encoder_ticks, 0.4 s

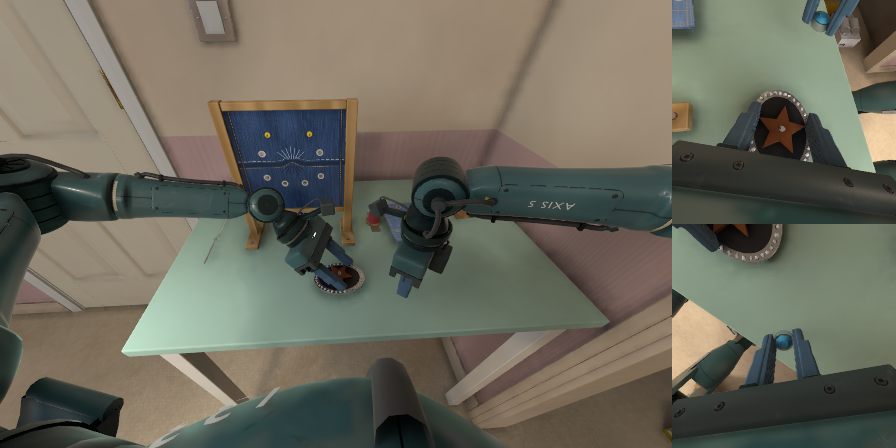R joints 98 28 -98 112 -85 84 -165, 382 -63 64, -1 -1 -100, 93 -37 -1, 21. L joints 90 49 -108 111 119 -39 128, 411 60 33, -4 -71 -71, -100 6 0, 54. Torso joints 257. Base. Camera 112 16 432, 74 15 -66, 19 -98 0
3159,2363,929,3325,1081,2999,173,21,3076,2608,823,3306,3408,1608,3501,54,257,0,0,2048

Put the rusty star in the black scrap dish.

3159,2363,929,3324,1081,2999,173,0,3105,2619,840,3322,3418,1581,3525,44,257,0,0,2048
